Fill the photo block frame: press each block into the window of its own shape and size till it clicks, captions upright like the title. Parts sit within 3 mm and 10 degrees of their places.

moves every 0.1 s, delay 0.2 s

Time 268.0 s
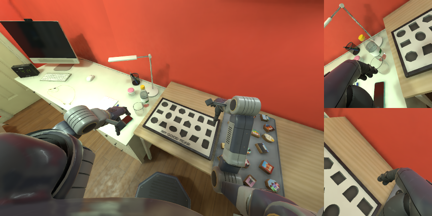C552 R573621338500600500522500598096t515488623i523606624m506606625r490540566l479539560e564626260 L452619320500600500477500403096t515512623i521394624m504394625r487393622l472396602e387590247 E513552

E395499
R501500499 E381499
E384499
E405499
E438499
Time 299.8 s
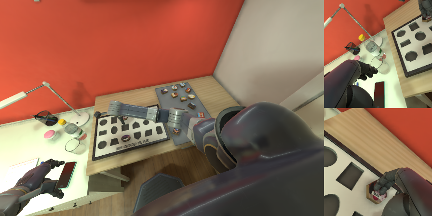C552 R435655351502599489471511595052t515512624i523579625m506578625r490540566l479539559e520607323 L405620262500600500551500414096t515512623i521394624m504394625r487393622l472396602e409591165 E469552

R503515498i500504501
R503513498m500507502
R503501497i501506501
R504489498i501506502m501508502
R508486504
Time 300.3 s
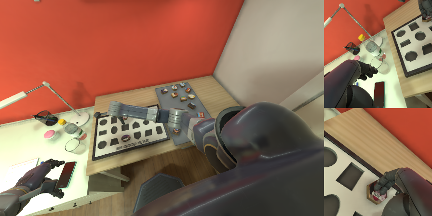C552 R435654351502599490471510595053t515512624i523580625m506579624r490540566l479539559e521607323 L405620262500600500551500414096t515512623i521394624m504394625r487393622l472396602e409591165 E469552

R515488509i500499500m500499500
R526492515501499500500i500497499m500496499e522501506
R537494524502498501500e532503505
R546496531502498501500e539507500
R551499534502498501500e542508496
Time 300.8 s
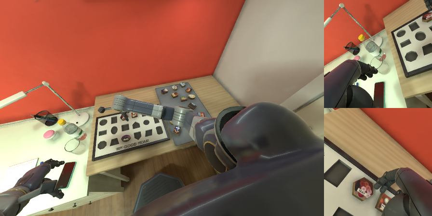C552 R444649355504599489470512595056t515512624i524582625m506583625r490540566l479539559e526607324 L405619262500600500551500414096t515512623i521394624m504394625r487393622l472396602e409590164 E469552

R553500536502497501500e541507494
R553499536502497500500e538505492
R553499535503498500500e535503491
R553500535503498501500e533501491
R552500535502497501500e530499492
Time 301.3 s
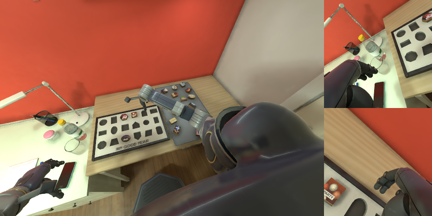C552 R472648375503600493465508593055t515512624i524582625m507582625r490540566l479539559e549611321 L405619262500600500551500414096t515512623i521394624m504394625r487393622l472396602e409590164 E469552

R553500536503497501500e526497493
R553500536503498501500e524495495
R553499535503498501500e521493497
R553500535503497501500e518491499
R551502534502497501500e514490502
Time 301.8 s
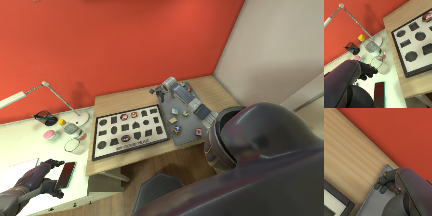C552 R501649395501600498461502592055t515512624i524582625m507582625r490540566l479539559e565609317 L405619262500600500551500414096t515512623i521394624m504394625r487393622l472396602e409590164 E469552

R546505531502498501500e510491504
R538509526503499501500e506493504
R527510517502499501500
R516509509
R506506503
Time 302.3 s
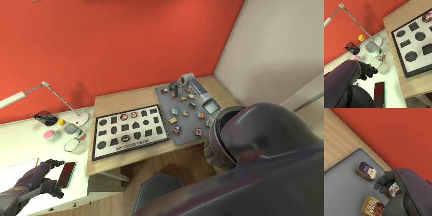C552 R526652412499600502457498590055t515512624i524582625m507582625r490540566l479539559e572605318 L405619262500600500551500414096t515512623i521394624m504394625r487393622l472396602e409590164 E469552

R501501500
R500499499
hold
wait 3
R499499498
hold
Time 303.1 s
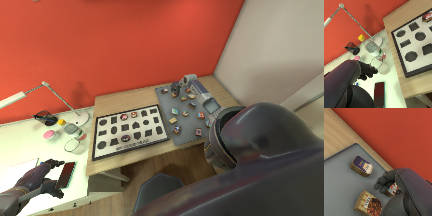C552 R528654414498600502457497590055t515512624i524582625m507582625r490540566l479539559e572604319 L405619262500600500551500414096t515512623i521394624m504394625r487393622l472396602e409590164 E469552

hold
hold
R500511499501499500500t500505500i500495500m500495500
R499521499501498500500
R499515499i500495500m500495500
Rt500504500i500495500m500495500
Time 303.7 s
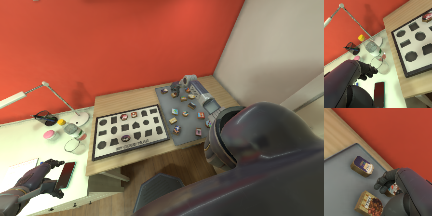C552 R528655414498600502456497590055t515512624i524582625m507582625r490540566l479539559e571605318 L405619262500600500551500414096t515512623i521394624m504394625r487393622l472396602e409590164 E469552

Rt500504500i500495500m500495500
Rt500504500i500495500m500495500
Rt500504500i500495500m500495500
R500498499t500499500i500495500m500495500
R500489499t500509499i499497500m500497499
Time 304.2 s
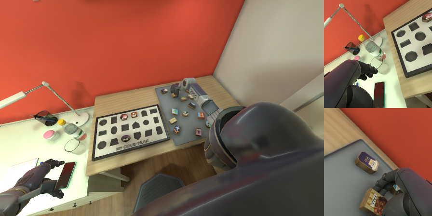C552 R528660414498600503455497589039t515519624i524572625m507572625r490540566l479539559e570606318 L405619262500600500551500414096t515512623i521394624m504394625r487393622l472396602e409590164 E469552

R499479498500499500500t502526493i498490497m499490496r500500497l500500498
R496477495500496499500t504542485i498484495m499484493
R490479491500493499500t504542483i498480493m499481492r500500497l501500497
R480485483500486499500t504542483i498477493m499479491r500500497e504496501
R470490475499480499500l501501498e502498501
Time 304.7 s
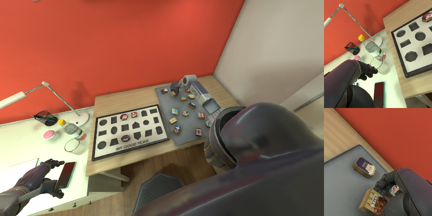C552 R527653413499600503453497588034t516521624i523571625m506570625r490540564l479539558e571605318 L405619262500600500551500414096t515512623i521394624m504394625r487393622l472396602e409590164 E469552

R462495469499475499500r500500497l500500498e498501501
R457498465500471498500l500500498e494501502
R455499463500470498500r500501497l500500498e491500505
R455499464500470498500e489499507
R456499464500470499500r500501497l500501498e487498510
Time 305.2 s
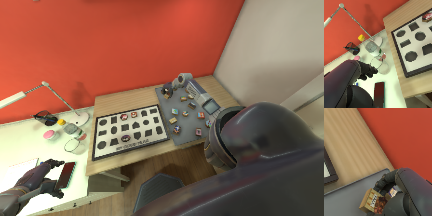C552 R509649399501600503422499562034t515522624i524570625m506570625r490540560l479540554e571605318 L405619262500600500551500414096t515512623i521394624m504394625r487393622l472396602e409590164 E469552

R456499464500470499500e484497511
R456501464501470499500e481496512
R457502464501471499500r500501499l500501499
R462504468501474499500
R468506473501478499500
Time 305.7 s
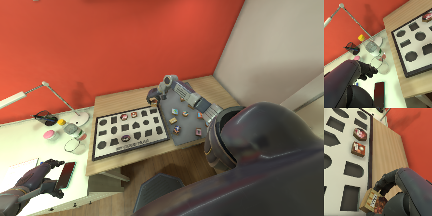C552 R484649379502600505400502508034t515522624i524570625m506570625r490541557l478541552e564603324 L405619262500600500551500414096t515512623i521394624m504394625r487393622l472396602e409590164 E469552

R479507481500485500500
R488507489500492500500
R496504495500496500500
hold
hold
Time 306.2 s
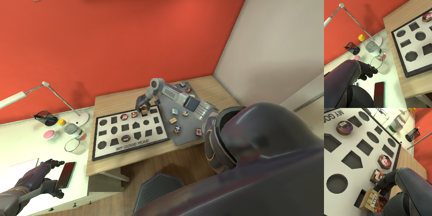C552 R469652367502600507404504473034t515522624i524570625m506570625r490542556l478542551e554603327 L405620262500600500551500414096t515512623i521394624m504394625r487393622l472396602e409590164 E469552

hold
hold
R499505499t503539485i498479494m500481493r499501499
R499510498499500500500t502532489i498483495m500484494
R500509498t502527492i498486496m500487496
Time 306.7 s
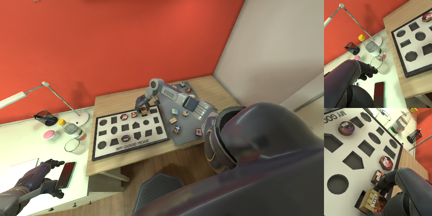C552 R469653367502600507404504472034t515522624i524570625m506570625r490542556l478542551e553603328 L405620262500600500551500414096t515512623i521394624m504394625r487393622l472396602e409590164 E469552

R500506499t502524494i498488497m499488497
R499503498t502522495i499489497m499489497
R499501497499500501500t502520495
R500501497498499502500t502519496i499491498m500491497
R500501498496500502500t502518496
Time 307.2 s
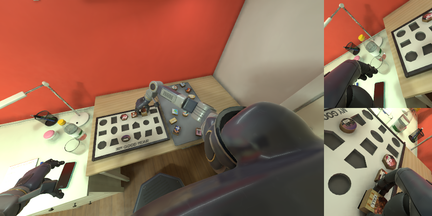C552 R468657366502600506404503472035t515521625i524570625m506570626r490543556l478542551e552604327 L405620262500600500551500414096t515512623i521394624m504394625r487393622l472396602e409590164 E469552

R501502500495500502500t501518496i499492498m500492497
R501502500496500502500t501518496m500493498
R501501500498500502500t501517496
hold
Ri499493499
